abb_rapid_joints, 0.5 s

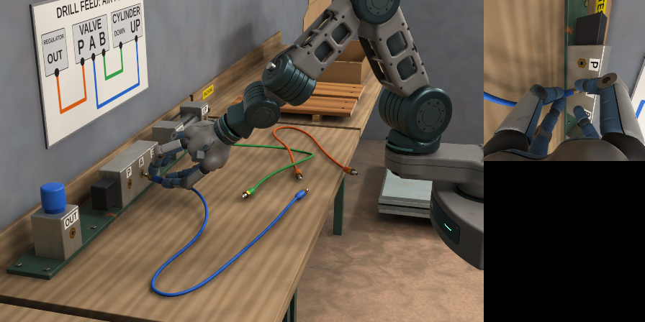R joints 16 -35 21 122 28 -5 74, 727 -42 914, 73 -25 -64, 20 -81 55, 34, tips 0 -14 159, 38 0 155, 0 38 155, -10 0 158. Torso joints 534. Base. Camera 627 1301 1445, -4 -94 -35, -100 4 -1
MoveAbsJ [16.2,-34.7,20.7,121.6,28.1,-5.2,73.7], vmax, fine, tool0;
g_MoveTo 33.8;
Set_thumb [0.0,-14.4,159.4];
Set_index [38.2,0.0,155.1];
Set_middle [0.0,38.4,155.1];
Set_ring [-10.2,0.0,157.8];
Set_torso [534.2];
Set_base [0.0,0.0,0.0];

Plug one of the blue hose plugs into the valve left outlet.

MoveAbsJ [16.5,-34.3,21.4,120.7,28.0,-5.7,73.3], vmax, fine, tool0;
g_MoveTo 0.0;
Set_thumb [0.0,16.5,145.2];
Set_index [24.1,0.0,150.3];
Set_middle [0.0,24.3,150.3];
Set_ring [24.8,0.0,137.7];
Set_base [0.1,0.0,0.0];
